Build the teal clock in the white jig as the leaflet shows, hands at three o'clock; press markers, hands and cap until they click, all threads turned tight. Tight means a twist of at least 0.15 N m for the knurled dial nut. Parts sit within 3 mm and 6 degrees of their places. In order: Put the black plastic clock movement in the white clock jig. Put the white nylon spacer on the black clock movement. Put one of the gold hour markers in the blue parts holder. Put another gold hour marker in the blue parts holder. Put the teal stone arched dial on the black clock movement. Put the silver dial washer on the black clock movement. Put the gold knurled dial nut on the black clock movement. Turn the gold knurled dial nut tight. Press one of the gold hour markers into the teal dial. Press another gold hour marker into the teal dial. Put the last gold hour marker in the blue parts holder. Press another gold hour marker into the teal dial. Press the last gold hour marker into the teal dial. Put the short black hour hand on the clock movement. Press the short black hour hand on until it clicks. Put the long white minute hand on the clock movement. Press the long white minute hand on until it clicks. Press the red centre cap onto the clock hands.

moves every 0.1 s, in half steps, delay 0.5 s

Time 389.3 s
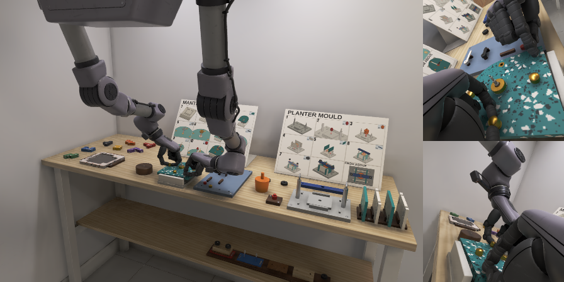C517 R478617523441576527454441566000t513542617i520545623m505544566r488542558l472540553e504534447 L460621548500600495400500494000t515465606i522444607m505455563r488457556l472460551e413534486

Rt502502501i499491496m500500503l500499502 Lt500500499i500501500
R500498500t502504500i499491496r500500502 Lt500501499i500500499
Rt503506499i499490495r500500501 Li500500499
Rt503507499i499488494 Lt501500500i500499500
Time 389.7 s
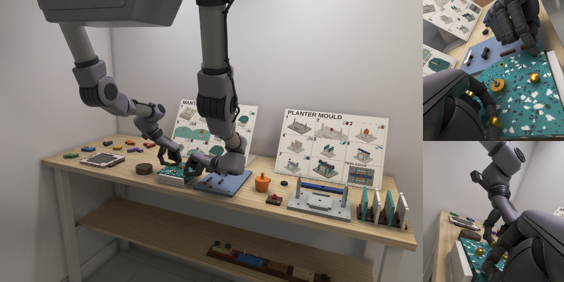C517 R478616523441576527454441566000t513541618i520548625m505544563r488542556l472540551e503534446 L460621548500600494400500494000t515465606i522444607m505455563r488457556l472460551e413534486

Rt503506499i499489495m500500499r500500499l500500499 Lt500501500i500499500
Rt502497501i500498499m500500497r500501497l500501498 Lt500505502i500495501m500500501
Rt501492503i500506502m500499508r500499507l500498506 Lt500508503i501490501m500501505r500502505l500501504
Rt501495503r500498508 L500500500t501509503i501489502m500500506r500501505l501502505
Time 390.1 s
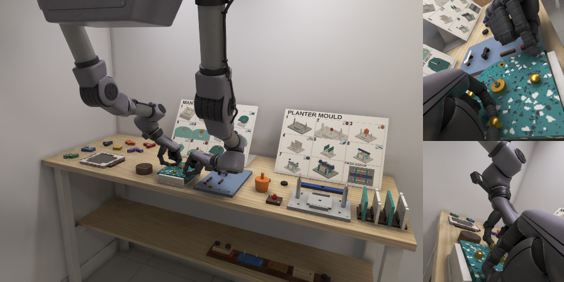C517 R478615523441576527454441567000t513540620i520546624m505544566r488542559l472539553e503535445 L460621548500600494400499494003t515467606i522443607m505455563r488457556l472460551e413534486

Rt501496502 Lt501508502i501490502m500500506r500501505l501502506
Rt500498502 Lt500506502i500496502m500500506r500501505l500501504
Rt500499501i500499500l500500501 Lt500502501i500498501m500501506r500501505l500500504
Ri500499500 L499504497t500495499i500504499m500501503r500501503l500500501
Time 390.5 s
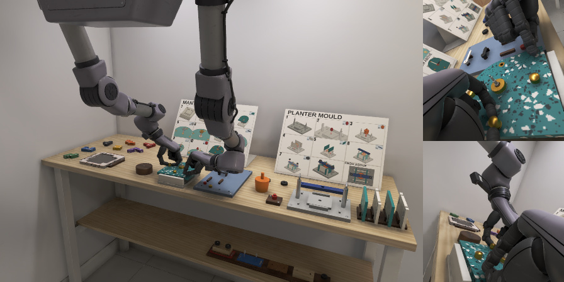C517 R478615523441576527454441567000t513539621i520547624m505544565r488542558l472540552e503535445 L460621548500600494400499494007t515469606i522441607m505455563r488457556l472460551e413534486

Rt500499501 Lt501487496i499509497m500501498r500500499l500500499
Rt500500502 Lt501483494i499514494r500500497l500500497
Li499510496m500500497
Rt501501501i500498499 Lt501503501i501494504m500500503r500500503l500500502
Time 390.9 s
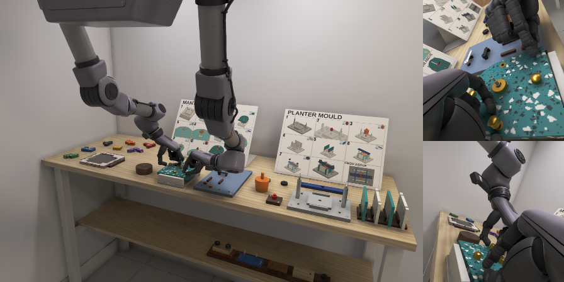C517 R478615523441576527454441566000t514539623i521552626m505543574r489540566l473537559e503535445 L460620549500600494400499494019t516477609i523432609m505455571r489459563l473462558e413534486

Ri500497499 Lt501505502i501489506
Rt501508497i499487495m500500499r500500499l500500499 Lt502506502i501489505
Rt502512495i499483493m500500497r500500497l500500497 L502502497t501503501r500500501
Rt501503498i500492497 Li501494503
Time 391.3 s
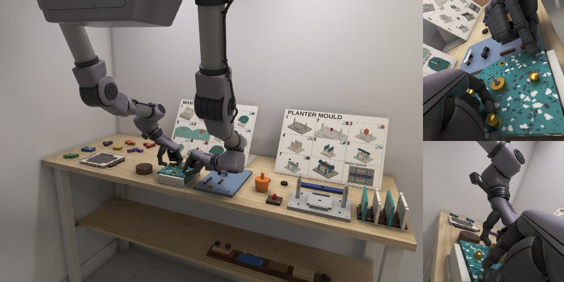C517 R478615523441576527454441566000t514540624i521552626m505543574r489540566l473537560e503535445 L459621549499600494400499494006t515470607i522442604m505457571r489460563l473462557e413534486

Rt501501499i500496498m500500497r500500497 Lt499499500
Ri500496499m500500497r500500497l500500498
Rt501501500i500496499m500500497l500501498 Li501495504
Rr500501498 Lt500499500
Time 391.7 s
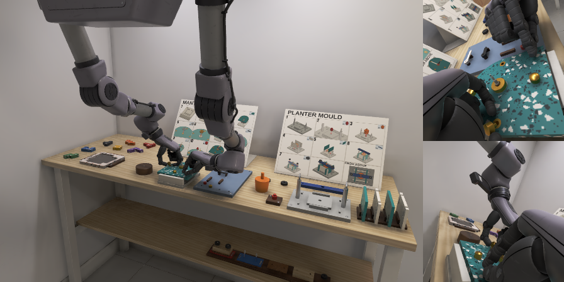C517 R478615523441576527454441567000t515542624i521550626m505543574r489540566l473537559e503535445 L460621549500600494400499494013t516474608i523436608m505457574r489460566l473462559e413534486

Rl500501499
R501500498 L501502498i500494504
R501484498i500497499 L501488498
R500464500 L501468498
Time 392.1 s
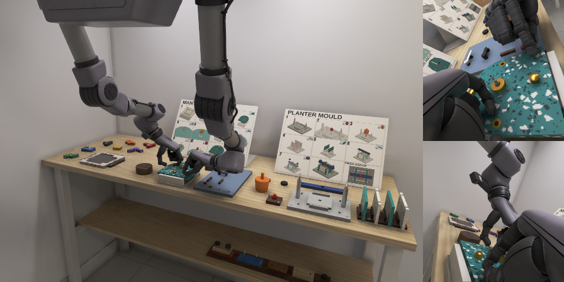C517 R478615523441576527454441566000t514541623i521551626m505543570r489540562l473537556e503535445 L459621549500600494400499494014t515474609i523435608m505457574r489460566l473462559e413534486

R498454499t501502499 L501446498i500499500
R497456501 L500432500i500504498
R498472499 L502440501i499504497
L500452500
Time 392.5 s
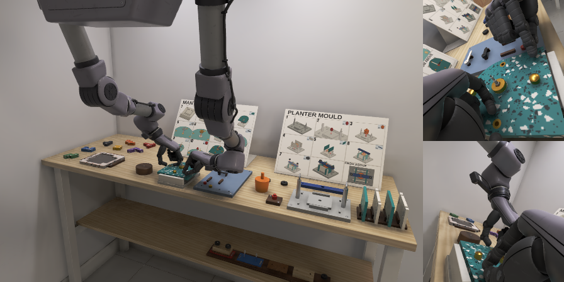C517 R478615523441576527454441567000t514541624i521550625m505543568r489541560l473538555e502535443 L459620549500600494400499494014t515473609i523433610m505457574r489460566l473462559e413535485

L500472500
Li500501500
hold
hold
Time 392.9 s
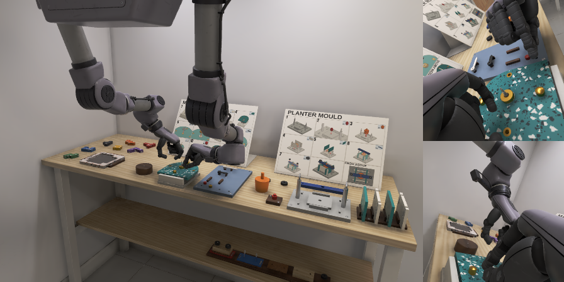C517 R478606523441576527454441567000t514540624i521549625m505543568r489541560l473538555e496537436 L460607548500600495400499494014t515473609i523432611m505457574r489460566l473462559e412536479

hold
Lt500502503i500497505
Lt500511511i501486513
Lt500522515i502471515
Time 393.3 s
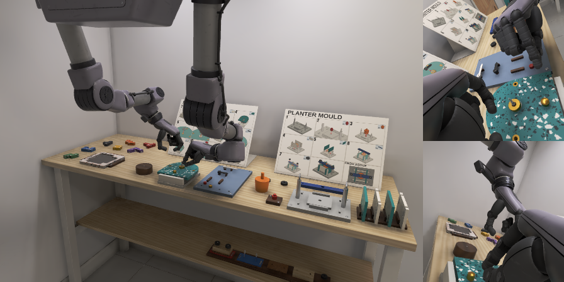C517 R478605523441576527454441567000t514540624i521549625m505543568r489541560l473538555e496537435 L460603548500600494400499494013t515473609i523434610m505457574r489460566l473462559e412536478

Lt500530512i503467509
Lt500527504i502479502
Li501490499
Lt500508498
Lt500504499
hold
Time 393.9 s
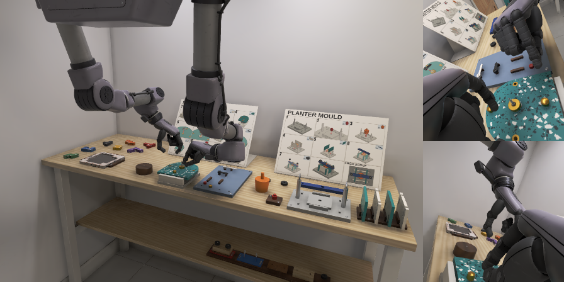C517 R478606523441576527454441567000t514540624i521549625m505543568r489541560l473538555e496537435 L460604548500600494400499494048t515494624i525405626m505457574r489460566l473462559e412536479

hold
hold
hold
B505496500
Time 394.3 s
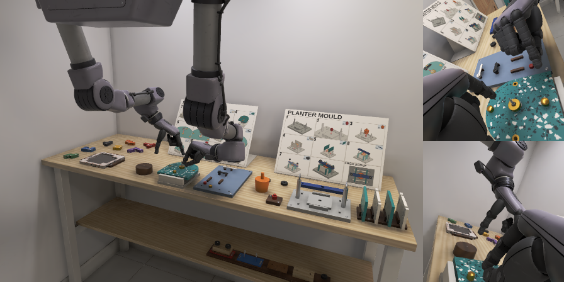C517 R478606523441576527454441567000t514540624i521549625m505543568r489541560l473538555e496537435 L459604548500600494400499494069t515510623i526396625m505457574r489460566l473462559e412536479

B516488499
B528479498
Ri500499499 B534475498
B531477498
Rt501502499 B521484499
hold
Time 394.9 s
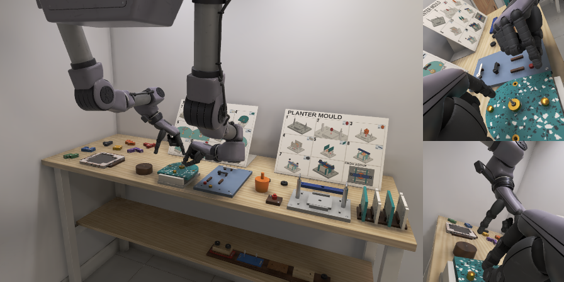C517 R480606524440576527455441567000t514540624i521549625m505543568r489541560l473538555e499537437 L462604549499600494400499494071t515512623i526396625m505457574r489460566l473462559e415536480

hold
Rt500503499
hold
hold
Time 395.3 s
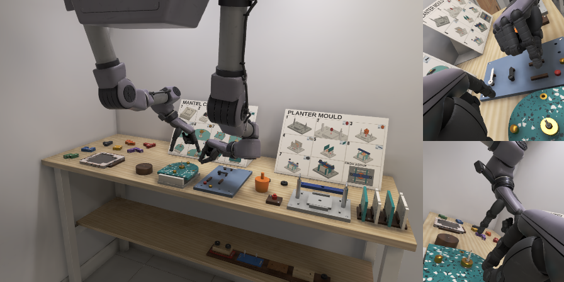C517 R496605533441576527455441567000t514539624i520548625m505543568r489541560l473538555e513537444 L478603558500600494400499495071t515512623i526395625m505457574r489460566l473462559e429536488

Rt501503499
hold
Ri500501500
hold
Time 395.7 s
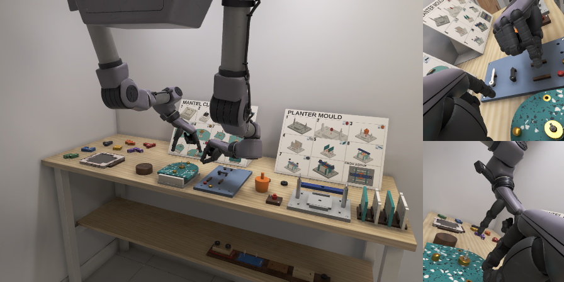C517 R495606532441576527455441567000t513538623i520547625m505543568r489541560l473538555e513537444 L477604557499600494400499495071t515512623i526395625m505457574r489460566l473462559e429536488

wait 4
L497502501498498499500t500492502i499505501
L495504504496494500500t500489502i499509501
L491504507494492499500t500487501i499511501
L490506508494492499500t500488500i499511500
L488508509494490499500t500490500i499510500
L485508510492486498500t500490500i499511500
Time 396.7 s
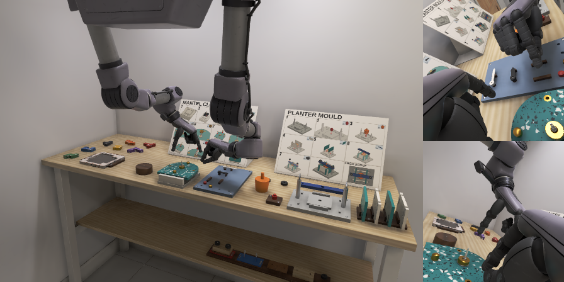C517 R495606532441576527455441567000t513538623i520547625m505543568r489541560l473538555e513537444 L477604557500600494400499494070t515511623i526397625m505457574r489460566l473462559e429536488

L484510511489484498500t500489500i499511500
Rt501502499 L484510511488484497500t500489500i499511500
Ri500502500 L483510513488484497500t500490500i499511500
L482512510488484497500t500492500i499511500
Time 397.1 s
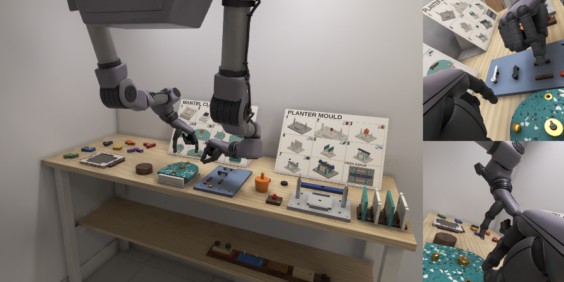C517 R495606532441576527455441567000t513538623i520547625m505543568r489541560l473538555e513537444 L475605559501599489401500488047t515495624i524411626m505457574r489460566l473462559e427536490

L481512512488484497500t500493500i499506500
L481512512490484497500t500492500i499506500
L481512512490484497500t500499499i499505499
L482512510488484497500t501490497i499515496m500500498r500500498l500500499
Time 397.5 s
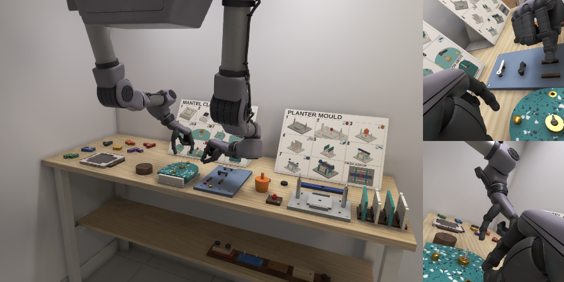C517 R495606532441576527455441567000t513538623i520547624m505543568r489541560l473538555e513537444 L471607561505598481403500476027t515483625i523425626m505457574r489460566l473462559e423536494

L483510513488484497500t500499500i500501500m500500501r500501500l500500501
L483510513489484498500t500497500i500502500m500501500r500500499l500501500
L482512510489484498500t500490498i499508497m500500498r500500498l500500498
L482512510488484497500t499501501i500497501m500499500r500500501l500499500
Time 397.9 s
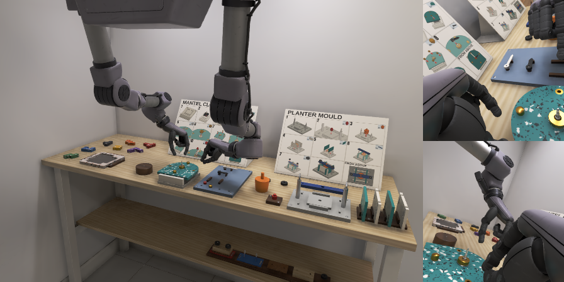C517 R495606532441576527455441567000t513538623i520547625m505543568r489541560l473538555e513537444 L467610563510596473406500465015t515475624i522433626m505457574r489460566l473462559e419535497

Rt501503499 L481512512488484497500t500502501m500499501r500500501l500500501
L482512510489484498500m500500502
L482512510489484498500
L485508510490486497500t500501500
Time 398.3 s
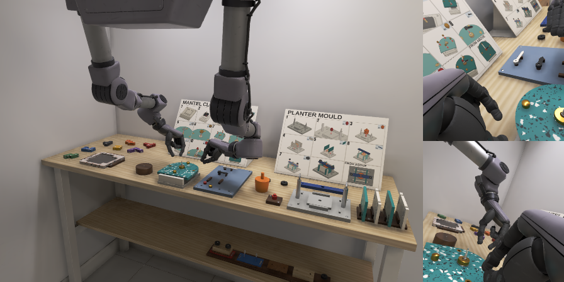C517 R495606532441576527455441567000t513538623i520547625m505543568r489541560l473538555e513537444 L464612565515593466411497454006t515470623i522440624m505457574r489460565l473463559e416534501

L488506509492490498500
L490508505494492499500
L492506505496492500500
L493504503496494500500
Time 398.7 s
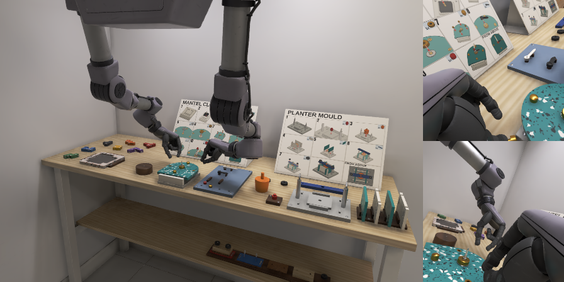C517 R495606532441576527455441567000t513538623i520547625m505543568r489541560l473538555e513537444 L460615567521589460417494444011t515472624i522435626m505456574r489460566l473463560e414533505

hold
hold
hold
L504512493500504500500
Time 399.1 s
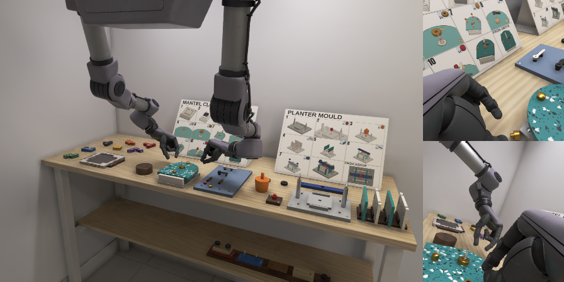C517 R495606532441576527455441567000t513538623i520547625m505543568r489541560l473538555e513537444 L458616569525587457421492439011t515472624i522435626m505456575r489460566l473463560e413532508

L509522489500506500500
L510522487500506500500
L506516490
L504514493502502501500
L503514495
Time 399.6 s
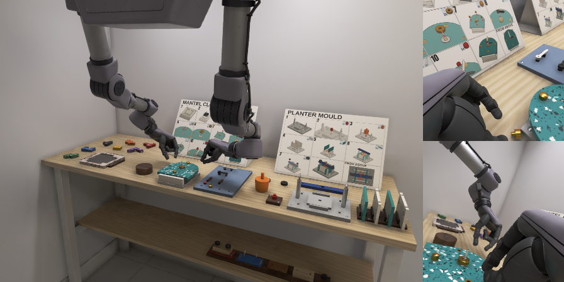C517 R495606532441576527455441567000t513538623i520547625m505543568r489541560l473538555e513537444 L458616569525586457422492438011t515472624i522435626m505456575r489460566l473463560e413531509

L504514493
L504514493
L506514494
L506512494
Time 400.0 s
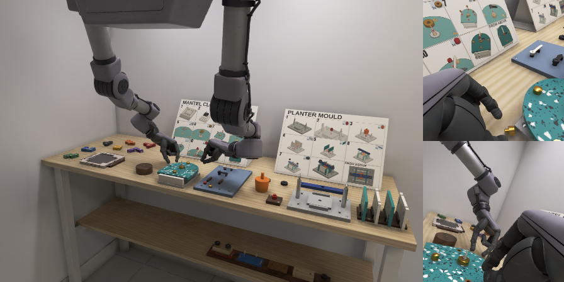C517 R495606532441576527455441567000t513538623i520547625m505543568r489541560l473538555e513537444 L459621566524586456420492441011t515472624i522435626m505456575r489460566l473463560e416531511

L504514493
L502514492
L504514493
L504512493
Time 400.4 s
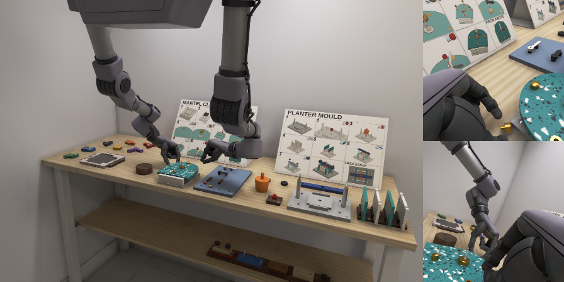C517 R495606532441576527455441567000t513538623i520547625m505543568r489541560l473538555e513537444 L460624565523587456420492441011t515472624i522435626m505456575r489460566l473463560e418530512

L502508497
Lt500498500i500502500
Lt499495500i499505500
hold
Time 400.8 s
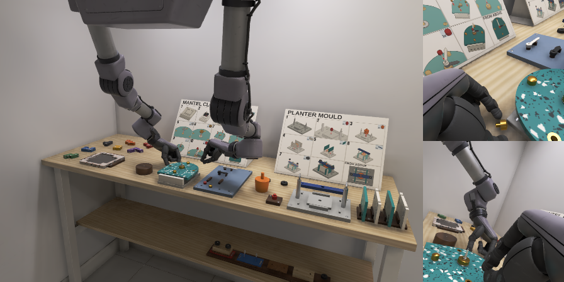C517 R495606532441576527455441567000t513538623i520547625m505543568r489541560l473538555e513537444 L461627563524587456420492441011t515472624i522435626m505456575r489460566l473463560e420529514

Lt499493500i499506500
Lt499492499i499507499
Lt499492499i500506500
Lt498491499i499506500
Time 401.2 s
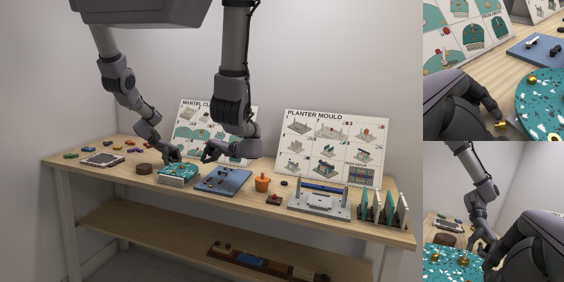C517 R495606532441576527455441567000t513538623i520547625m505543568r489541560l473538555e513537444 L461627564523587456420492441012t516474625i522437626m505456575r489460566l473463560e420528515

Li500505500
Lt498495498i500502499
Lt499490497i500506497m500500498r500500499l500499499
Lt499489497m500500497r500500497l500500497
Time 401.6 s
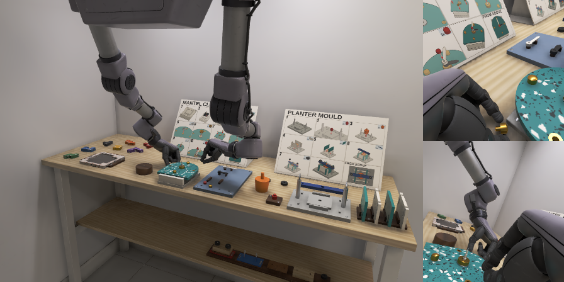C517 R495606532441576527455441567000t513538623i520547625m505543568r489541560l473538555e513537444 L461627564523587456420491441007t517472625i521444626m505456575r489460566l473463560e420528515

Lm500500497
Lm500500497r500500497l500500497
Lm500500497r500500497l500500498
hold
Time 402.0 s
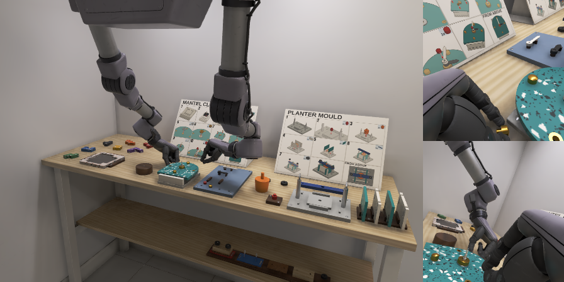C517 R495606532441576527455441567000t513538623i520547625m505543568r489541560l473538555e513537444 L461627564523587456420491441006t517472625i521447626m505456574r489460566l473463560e420528515

Lm500500497r500499498l500499498
L501498498
L498488503
L490470513
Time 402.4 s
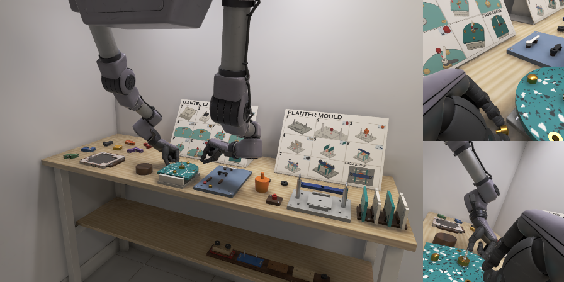C517 R495606532441576527455441567000t513538623i520548625m505543568r489541560l473538555e513537444 L461627564523587456420491441005t517472625i521447625m505456570r489460562l473462556e420528515

L485456521t501494499i499505499
L488452528499494497500t502494499
L496460530499486497500i499507498
L506484529500474500500m500500501
L519506523500466500500
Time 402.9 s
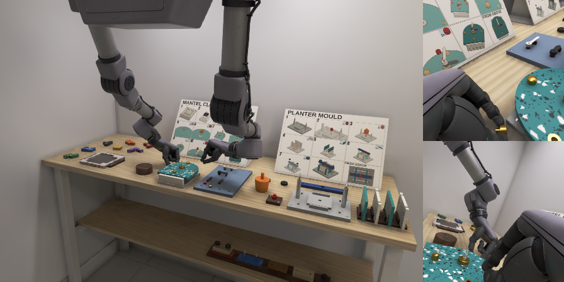C517 R495606532441576527455441567000t513538623i520548625m505543568r489541560l473538555e513537444 L461625564523587456420491441003t515469625i521446626m505456567r488459560l473461554e418530512

L524516519499464497500
L523518521499464497500
L523518521500464500500
L525518520500464500500
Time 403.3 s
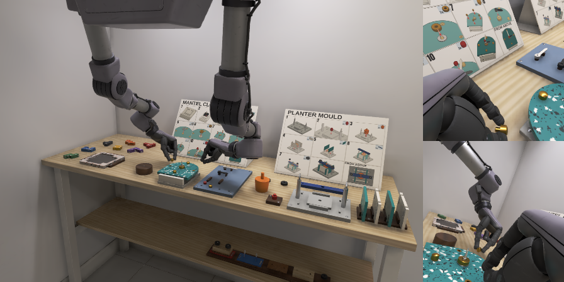C517 R495605532441576527455441567000t513538623i520548625m505543568r489541560l473538555e513537444 L459616570527587458424492435003t515469625i521445626m505456567r488459560l473461554e414532509

L524518519500462500500t503493498i499507497
L524516519500462500500i499508497m500500499
L521516515500468500500
L520514514500472500500r500499499
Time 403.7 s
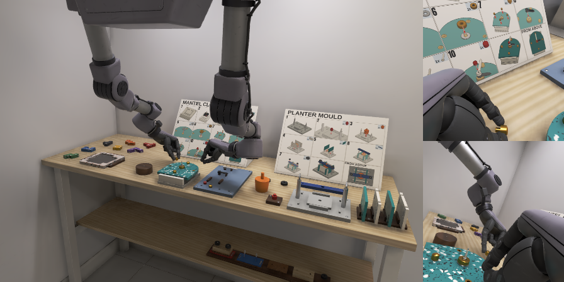C517 R495605532441576527455441567000t513538623i520548625m505543568r489541560l473538555e513537444 L464620575538586466444492418003t515469625i521446626m505456568r488459560l473461554e418532506

L512512512502480501500i499507497
Ri500501500 L509514505502488501500
L505516503500494500500t501494499i499506498
L502516504r500501501
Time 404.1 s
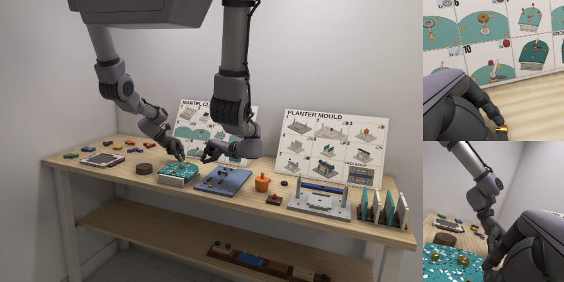C517 R495606532441576527455441567000t513538623i520548625m505543568r489541560l473538555e513537444 L469623580546585477468491406004t516469625i521446626m505456568r488459560l473461554e424532505

L499512502
Lm500500501
hold
hold
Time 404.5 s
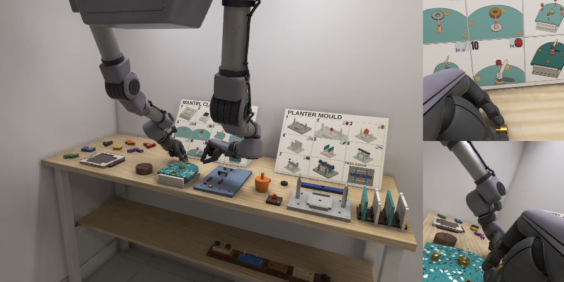C517 R495606532441576527455441567000t513538623i520547625m505543568r489541560l473538555e513537444 L472626582549585483481492402004t516469625i521446626m505456567r488458559l473461554e427531507

L499504497t499491498
L498504499t499493498i500504498
Lt500498499i500501499
L498502499502498501500t500501500i500499500
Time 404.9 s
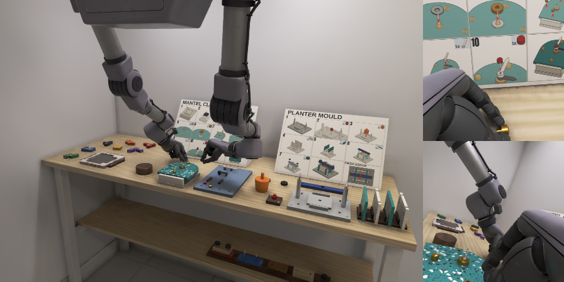C517 R495606532441576527455441567000t513538623i520547624m505543568r489541560l473538555e513537444 L472627583549585483481491402005t518471625i521447626m505456568r488459560l473461554e428530510

Ri500502500
Lt500501500i500499500
Lt500501500i500498500
Lt500503500i501496500
L499502497t499506499i501490500m500500502r500500502l500500502
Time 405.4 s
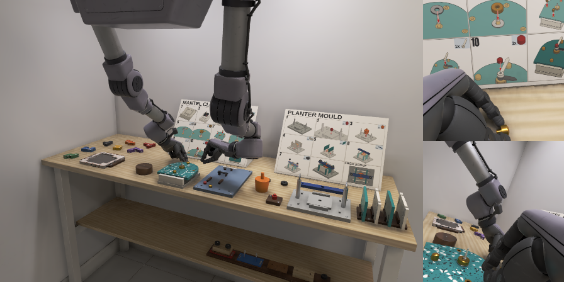C517 R495606532441576527455441567000t513538623i520547624m505543568r489541560l473538555e513537444 L472627583549585483482492402006t518472625i521447625m505456568r488459560l473461554e428530510

Lt497509499i502484500m500500504r500501504l500501503
Lt496507499i502483500m500500505r500501504l500501504
Lt496503499i501485500r500501504
Lt498496500i501494501m500500503l500500503
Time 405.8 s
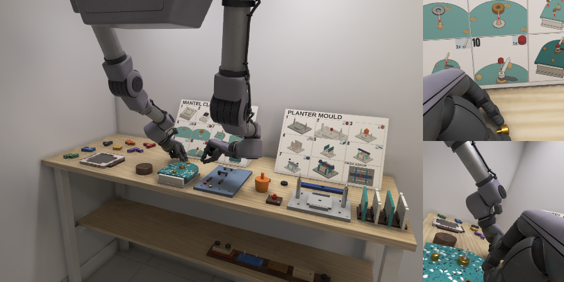C517 R495605532441576527455441567000t513538623i520547625m505543568r489541560l473538555e513537444 L472627583549585484482492402008t519474625i521445625m505456568r488459560l473461554e428530509

Lt499494500i500501501m500500501l500500501
Lt500491499i500506500m500500498r500499498l500500499
Lt500492499m500500497r500500497l500500497
Li500505499m500500497
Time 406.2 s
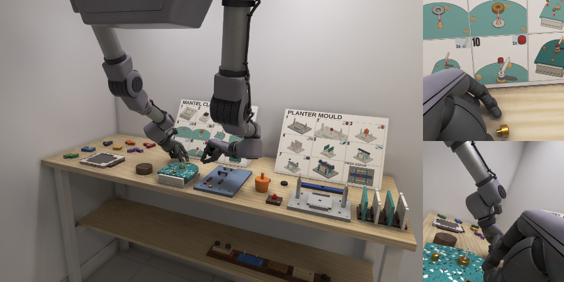C517 R495606532441576527455441567000t513538623i520547625m505543568r489541560l473538555e513537444 L472627583549585484482492402023t516481624i523430624m505456573r489460564l473462558e428530509

Lm500500497r500500497l500500498
Lt499496500i500502500m500500497r500500497l500500498
Rt500502499 Lm500500497
R500496500 L501500498i500502500m500500497r500499498l500499498
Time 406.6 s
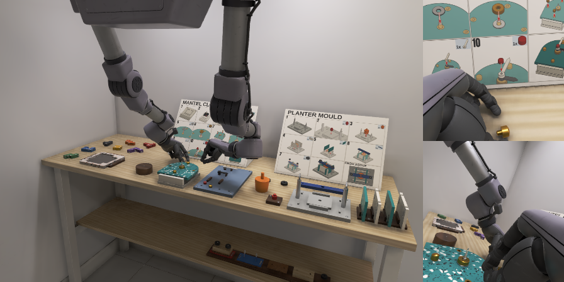C517 R495606532441576527455441567000t513538623i520547625m505543568r489541560l473538555e513537444 L472627583549585484482492402016t516475624i522432625m505456572r489460564l473462558e428530509

R500480500 L501490498t499495499i500502500
R500462500 L498474499t498502500i500498501m500500506r500500506l500500505
R500454500 L496458500t499503500i500497501m500500506r500501506l500501505
R498458499 L495444501t500504501m500500506
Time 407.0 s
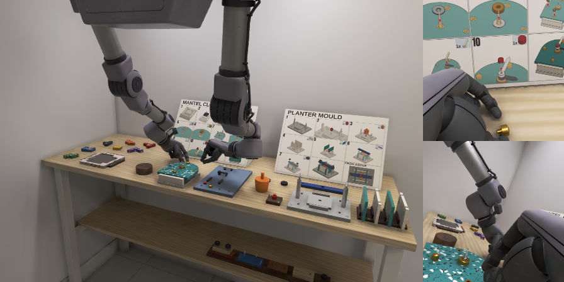C517 R495606532441576527455441567000t513538623i520547624m505543568r489541560l473538555e513537444 L472627583549585484482492402013t516474624i522435625m505456569r489460560l473462555e428530509

R500474500 L492428505r500500502
L487418506
L484418507m500500501
L487426506
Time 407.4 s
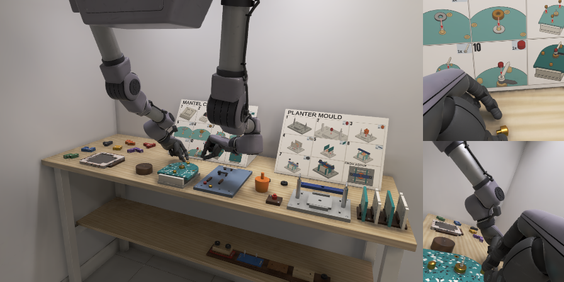C517 R495599532441576527455441567000t513538623i520547624m505543568r489541560l473538555e510538441 L471622583549586484482492402012t515473624i522434625m505457572r489460564l473462558e426533503

L490442505
L492460505
Rt501503499 L495480501
hold
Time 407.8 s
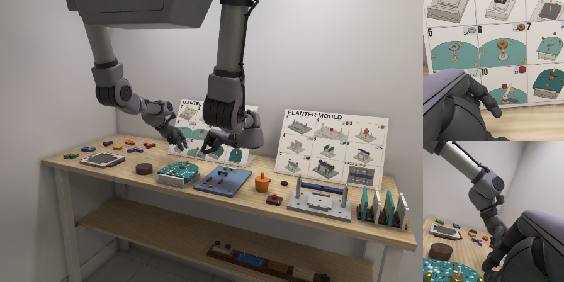C517 R495595532441576527455441567000t513538623i520547624m505543568r489541560l473538555e508538439 L469606584549586484482492402015t515475625i522433625m505457574r489460566l473463559e421536494

hold
Rt501503500 L502500501
B500501501
B501508507
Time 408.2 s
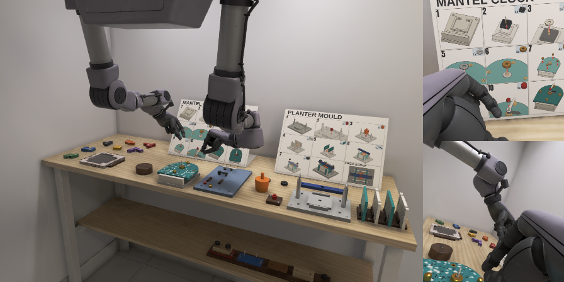C517 R495595532441576527455441567000t513538623i520547624m505543568r489541560l473538555e508538439 L467596585549586484482492402015t515475625i522433625m505457574r489460566l473463559e418537492

B502521517
Ri500501500 B504536529
B505548540
B505555545
B505558548
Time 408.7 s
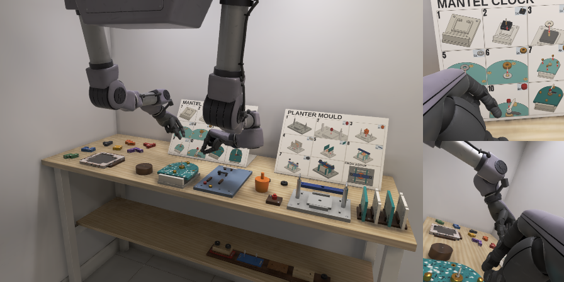C517 R494596533441576527454441567000t513538623i520547624m505543568r489541560l473538555e507538440 L466597585549585484483492402015t515475625i522433625m505457574r489460566l473463559e417537492

B505558547
B504551542
B504540534
Ri500502500 B503527523
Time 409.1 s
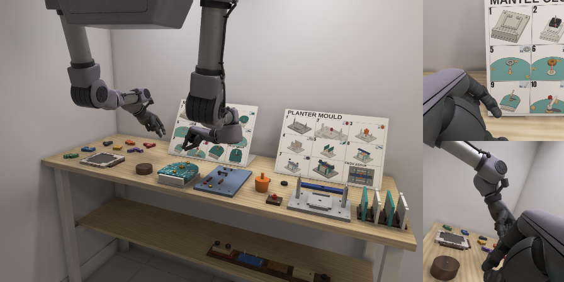C517 R467595545438576520447441561000t513538623i520547624m505543568r489541560l473538555e491538454 L434596594551586490493492401015t515475625i522433625m505457574r489460566l473463559e395537496

B501513511
hold
hold
hold
